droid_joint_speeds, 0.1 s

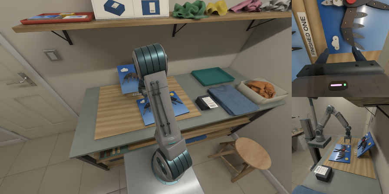R joints -15 31 -18 108 14 43 75, 545 4 936, 0 1 -100, -100 -7 0, 75. Torso joints 532. Base. Head -14 47. Camera 1 130 1543, 66 -17 -73, -25 -97 0

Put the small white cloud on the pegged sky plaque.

[-0.17, -0.55, -0.13, 0.34, -0.21, 0.19, 0.15, 0.32, 0.000, 0.000, 0.000, 0.00, 0.00, 0.00]
